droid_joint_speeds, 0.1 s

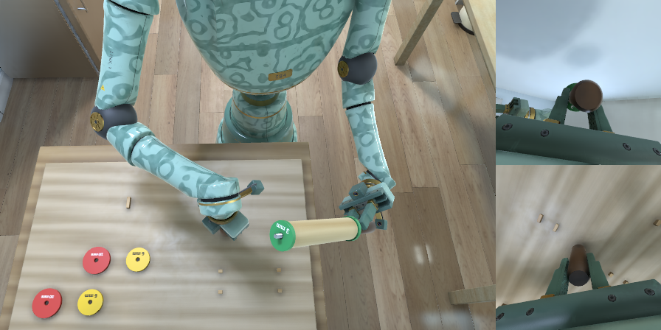R joints 33 31 -43 97 85 -123 143, 428 -211 75, 0 0 -100, 86 51 0, 29. L joints 21 -10 11 47 148 -89 12, 525 53 165, 55 -65 52, 8 66 75, 29. Torso joints 466. Base. Camera 650 -220 914, -39 11 -91, 26 97 0

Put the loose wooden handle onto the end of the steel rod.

[0.35, 0.26, 0.01, 0.38, 0.77, -0.42, 0.36, 0.81, 0.01, 0.00, 0.00, -0.01, 0.00, 0.00, -0.01, 1.00, 0.001, 0.000, 0.000, 0.00]
